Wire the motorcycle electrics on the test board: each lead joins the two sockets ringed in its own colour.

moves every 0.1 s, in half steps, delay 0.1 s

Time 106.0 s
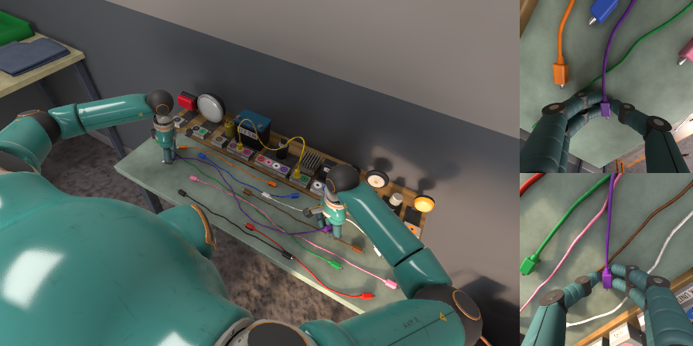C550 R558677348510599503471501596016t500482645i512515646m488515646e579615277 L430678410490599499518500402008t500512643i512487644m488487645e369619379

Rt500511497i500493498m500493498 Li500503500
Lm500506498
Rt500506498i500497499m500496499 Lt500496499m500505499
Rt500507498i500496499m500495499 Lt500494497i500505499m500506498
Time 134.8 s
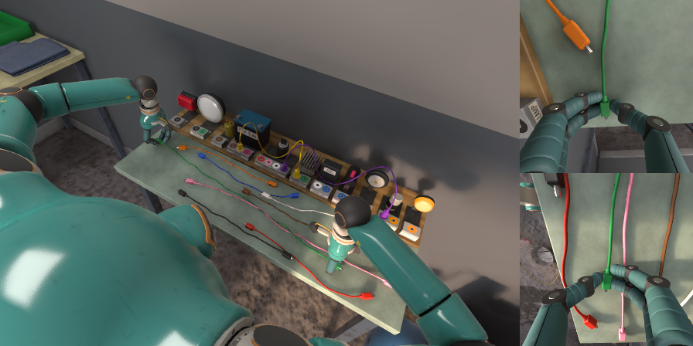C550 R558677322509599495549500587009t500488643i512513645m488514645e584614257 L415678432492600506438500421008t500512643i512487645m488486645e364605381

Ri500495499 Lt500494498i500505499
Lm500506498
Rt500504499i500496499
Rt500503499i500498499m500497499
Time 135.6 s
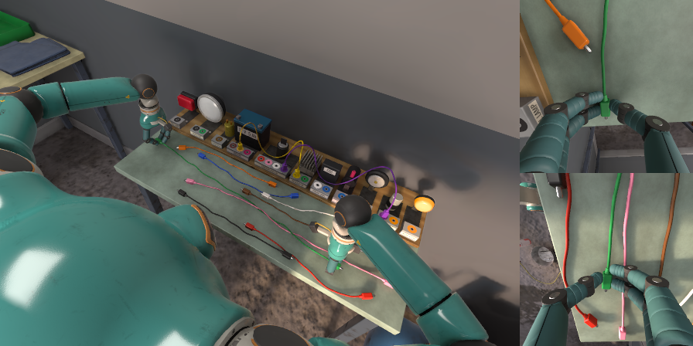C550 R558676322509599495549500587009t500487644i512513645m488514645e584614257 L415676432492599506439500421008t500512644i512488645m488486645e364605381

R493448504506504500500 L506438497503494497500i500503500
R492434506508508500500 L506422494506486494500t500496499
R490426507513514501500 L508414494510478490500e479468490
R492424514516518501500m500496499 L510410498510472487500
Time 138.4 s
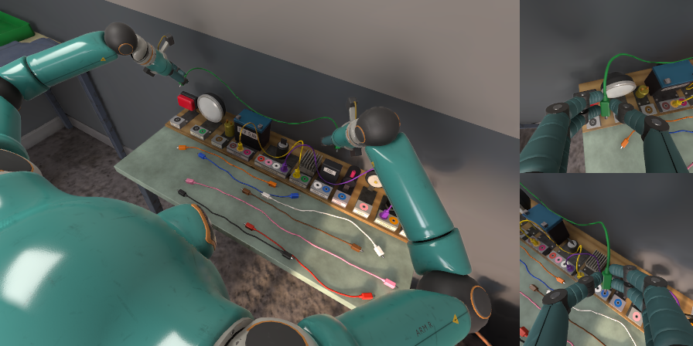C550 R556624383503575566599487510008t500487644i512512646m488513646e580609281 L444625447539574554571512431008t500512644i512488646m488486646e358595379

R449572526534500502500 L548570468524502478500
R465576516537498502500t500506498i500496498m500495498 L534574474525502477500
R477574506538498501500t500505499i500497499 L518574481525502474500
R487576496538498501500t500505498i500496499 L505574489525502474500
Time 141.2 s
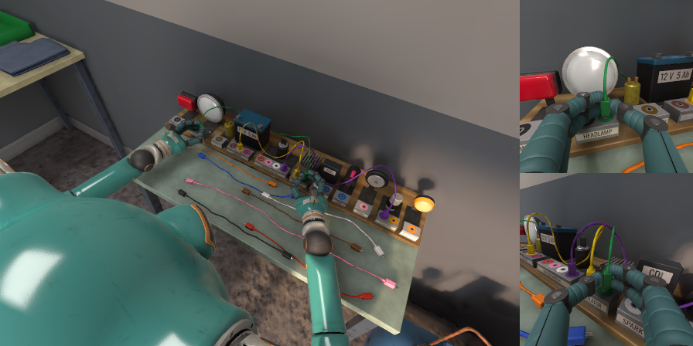C550 R544665386498505600599485503007t500488645i512511646m488513646e543661253 L453666438565506576575511435007t500511645i512488646m488486647e369658336

hold
R501512501t500511495i500491496m500489496 L499510501t500488495i500509497m500512496
R501524501494502500500t500518491i500486494m500484493 L499522501497500503500t500481491i500515494m500518493
R500534500t500521489i500483493m500481492 L500534500496500504500t500479488i500517492m500520491
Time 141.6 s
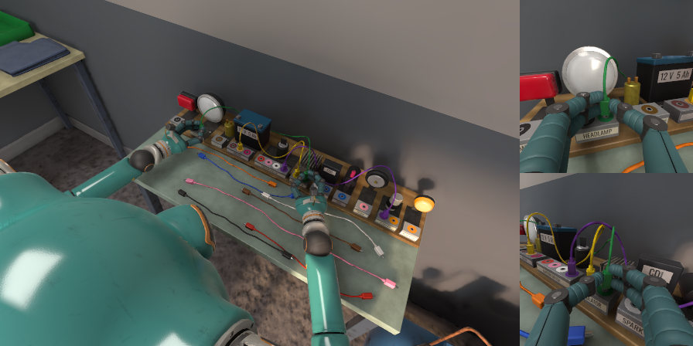C550 R544665387498505600599485502006t500489644i512511646m488513646e542661254 L453666438565506576575511435006t500510645i512488646m488486647e369658336

R500538500492500500500 L500536500493498504500
Ri500483492 L500530503493498504500t500480489
R503530503486500500500t500520489e487508502 L500530503489500509500i500517493m500519492e501502499
R501530504482500502500e480512503 L500528503487500510500i500518492m500520491
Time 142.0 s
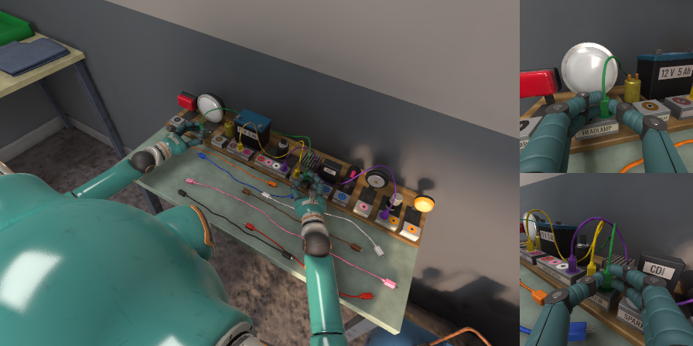C550 R543667386498505600599485502005t500490644i512511646m488513647e542661254 L453668438565507576575512435005t500510644i512488646m488486647e370659336

R501530501496500501500e494504497 L500530500496500501500
R503532500510500501500e511496494 L499534499504500493500
R504532501501500501500e506498497 L497532500500500497500
R503528503487500502500e492506500 L499530501490500507500
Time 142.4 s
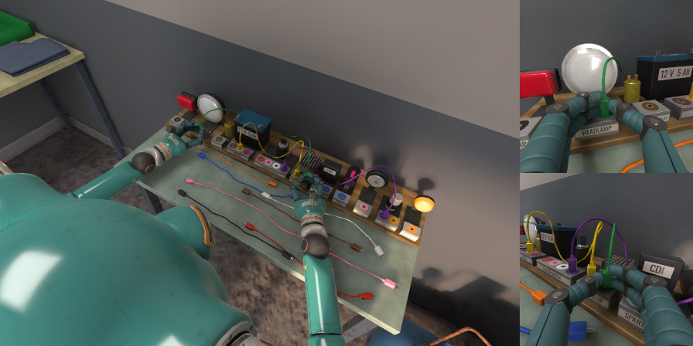C550 R543667386498502600599485502005t500490644i512511645m488513647e541661254 L453668438565503576575511435005t500510644i512488646m488486647e371659336

R503528503486500500500
hold
hold
R500518503t500518491i500485494m500482492 L499518501t500482491i500516494m500518493
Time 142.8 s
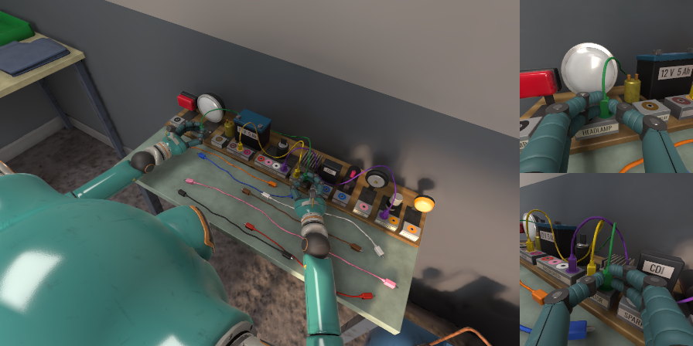C550 R543667386499504600599485502005t500490644i512511645m488513647e540662253 L453668438565506576575512435005t500510644i512488646m488486647e370659336

R501508501t500517492i500486495m500483493 L499508501t500483492i500515494m500517493e505506489
R500504500t500512495i500490497m500488495 L500504500t500489495i500511496m500513495e508506489
R500502500t500502499i500499500m500496498 L500504500t500499499i500502499m500505498e504502493
R500500497t500495501i500504501m500502499 L497502497t500506501i500497501m500499500e500500494
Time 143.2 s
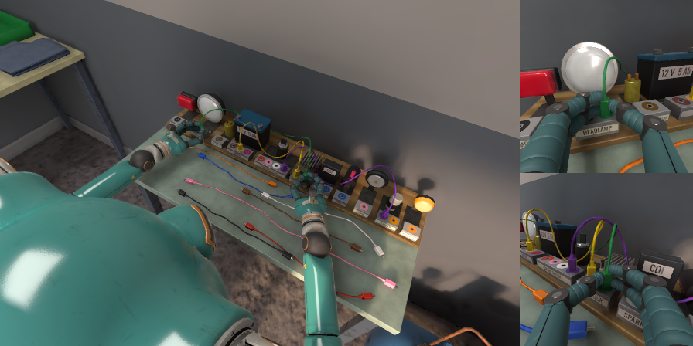C550 R543666386499507600599485502006t500489644i512511646m488513647e539663253 L453667438565508576575511435006t500510645i512488646m488486647e371660334

R500500489t500494501i500505501m500502499 L493500490t500506501i500496501m500498500e496500487
R498494470t500494501i500505501m500502499 L481496476t500506500i500496500m500498499e485502472
R497488452497500500500t500497501 L470490462499500501500t500503500i500497500e475500459
R496486441494500500500t500499500i500501500 L468486452496502504500t500501500i500499500e464494459
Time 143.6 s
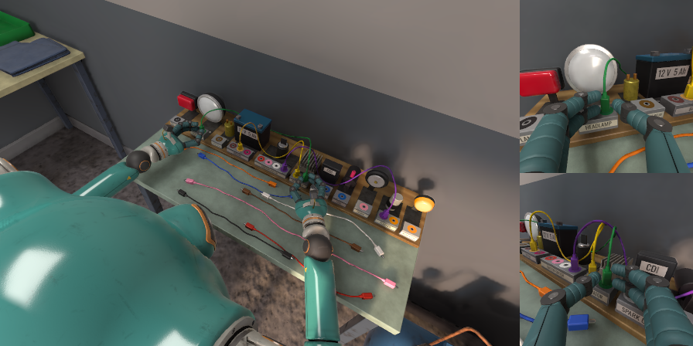C550 R543665382499508600599485502016t500483646i512516647m488516646e538663250 L451666435565509576575511435016t500517645i512484647m488484647e370660331

R496480438490500499500t500498500i500502500m500502500 L475478448493508507500t500502500i500498500m500498500e457486467
R498482439480498497500 L492480445487514516500e462484479
R502480441475498498500 L509478442486516523500t500501500e472486492
R508480440472498495500 L520478439488516530500
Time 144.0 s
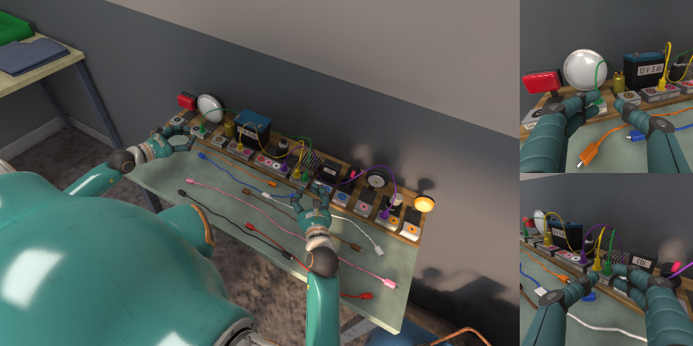C550 R543660368499518598599484504019t500481646i512517647m488518646e535664239 L447661423569520570569513429019t500519645i512483647m488482646e363659324

R515482442470498496500 L529480439491514533500
R523482450470500496500 L536482446493512535500
R529490459470500496500 L542490454493512535500
R535496470470498496500 L545494463496512535500
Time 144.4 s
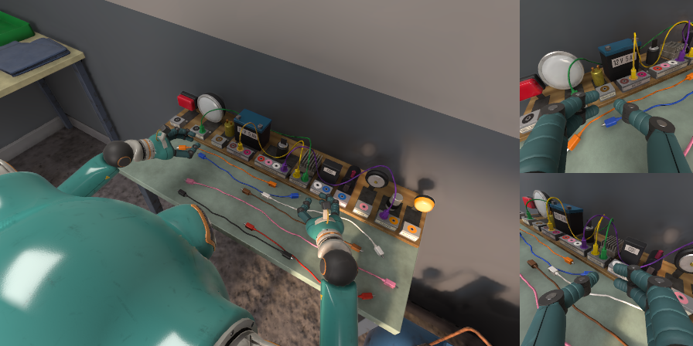C550 R548656355500541591598481509020t500481646i512518647m488518646e542659232 L455657409567543561556525421020t500519645i512482647m488482646e363658328

R538498478470496496500 L550498468498512537500
R539500480470496496500 L552500470498512537500
R541500478470498496500 L553500471496512535500
R539500480472498495500 L551502471498512534500e565494566
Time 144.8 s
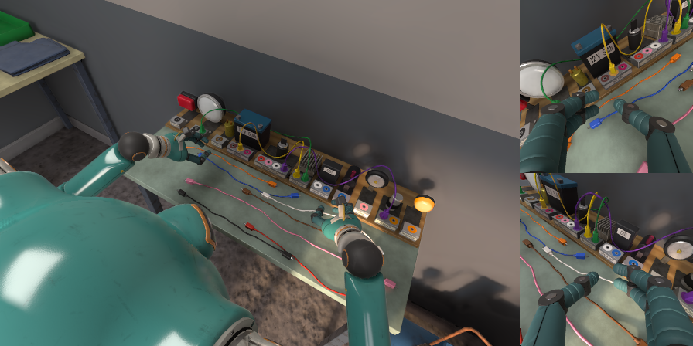C550 R555656351499558581597481514020t500481646i512518647m488518646e553653234 L464656403559558556543536417020t500519645i512482647m488482646e370657339

R539498480470498496500e548464522 L552502470498512537500e574492564
R539500480470498496500 L552502470496512535500
R542498480470496496500 L553498471495514534500e573468574
R542500480470496496500 L553500471495516534500e570456580
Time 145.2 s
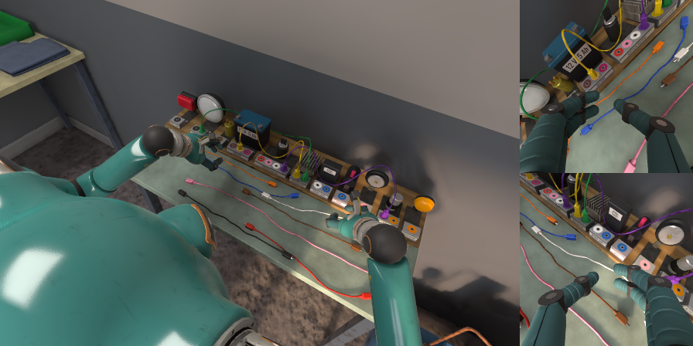C550 R564656346501574567596481520020t500481646i512518647m488518646e563645238 L475657397546573550525544413020t500519645i512482647m488482646e385655353

R539498480470498496500 L552500472495516534500e572450575
R539500480470498496500 L551502471492516534500e576446565
R541500481472496498500 L552498470491516533500e577444556
R541502481470496499500 L552498470489518531500e578444546
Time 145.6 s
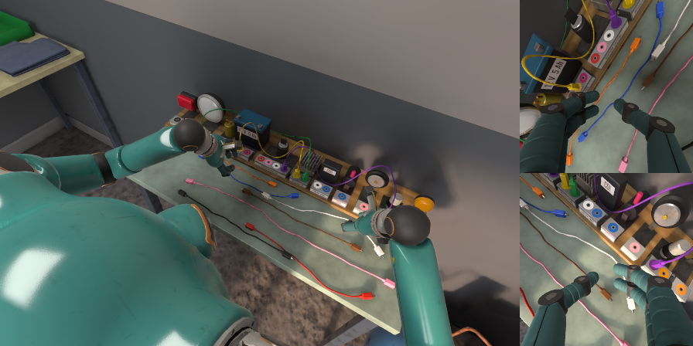C550 R573656341502587549595483526020t500481646i512518647m488518646e572636243 L486657391532585542503543410020t500519645i512482647m488482646e400645369

R539502480470496499500 L551500471488520530500e577444539
R539500480470496496500 L551500471486520528500e574438536
R539500480470496496500 L551502471486520528500e573432529
R539508480472496498500 L552508472485520527500e568432522
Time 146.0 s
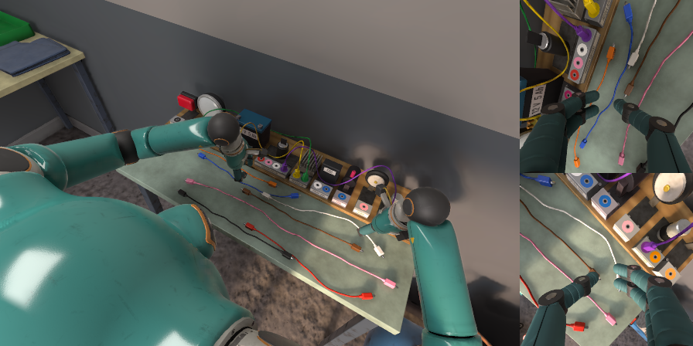C550 R582656336503596529594488532020t500481646i512518647m488518646e578628249 L496657385516594531481533408020t500519645i512482647m488482646e417632378

R541516481470496499500e517464522 L552516472482522524500e567436512
R538530481470496499500e517464522 L548530474481522523500e562446505
R535536484472498498500e514466522 L545536477482522521500e559454496
R525542488472498498500e510474530 L534540483480520520500e552474487
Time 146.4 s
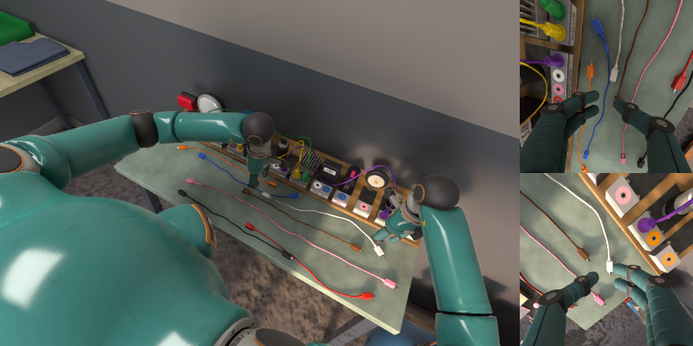C550 R590661331503600507593495537020t500481646i512518647m488518646e581620254 L507661379502599517462516409020t500519645i512482647m488482646e432618381

R518536493476496499500e503484534 L522536488483518517500
R507528496483496500500e500494525 L511528494486514512500
R501518499490498499500e502494516 L504518499492508506500
R500508500496500499500 L500508500497504503500
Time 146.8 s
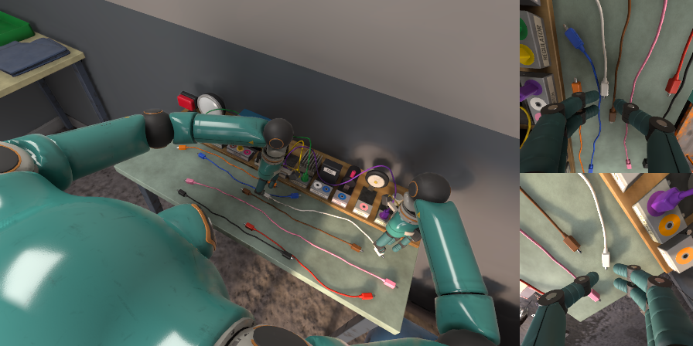C550 R594668330504600491592500539020t500481646i512518647m488518646e582616260 L511668376491599505450500413020t500519645i512482647m488482646e442614378

hold
L500500500
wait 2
R497508506 L504508499500498500500
R495516511 L510514498500496500500
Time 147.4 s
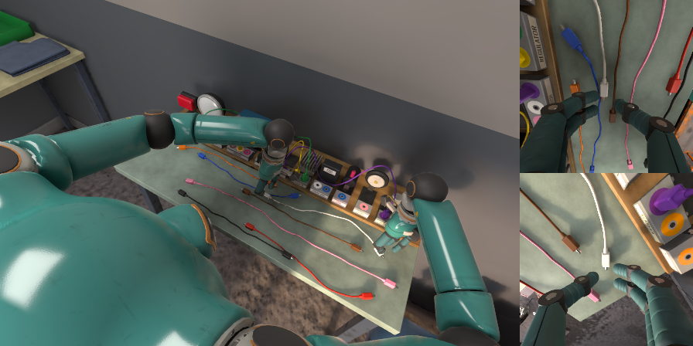C550 R594668330504599490592500539020t500481646i512518647m488518646e583616261 L511669376491599505449500414020t500519645i512482647m488482646e443615378

R492524517 L514522497500494500500
R492528517500502500500 L516526498500492500500
R496530510 L510528498
R497528503 L503526500
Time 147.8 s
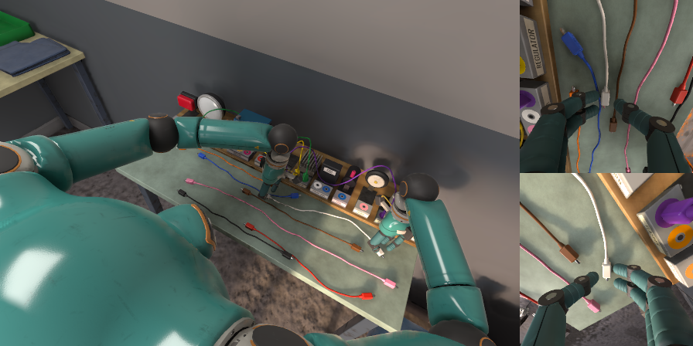C550 R592673333504599490592500539020t500481646i512518647m488518646e581618264 L514673376490599505453500412020t500519645i512482647m488482646e445616376

R499522501 L501522499
R500516500 L501516499
L500510500
Li500499501
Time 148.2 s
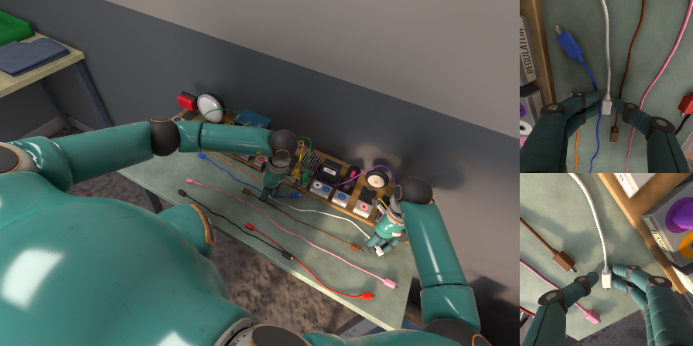C550 R592677333504599490592500538020t500481646i512517646m488518646e580620265 L514677376491599505454500411019t500519645i512483646m488482646e446617374

Ri500502501
hold
Li500498501
Ri500502502
Rt500502500i500499501m500498500 Lt500497500i500502501m500503500
Rt500504499 L500504500t500498500i500500501m500502500
R499506499t500508497i500496499m500495498 L499502499i500501501m500503500
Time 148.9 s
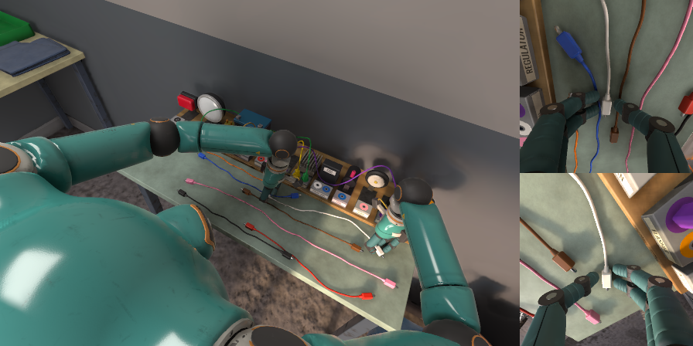C550 R592677333504599491592500538018t500482645i512517646m488517646e580620265 L514677376491599505454500411018t500519645i512483646m488483646e446617375

Rt500511496i500493498m500492497 L497502494t500498499i500501500
Rm500493498 L494502489t500500501m500499500
L491502486i500502500m500499500
L493504487t500501500
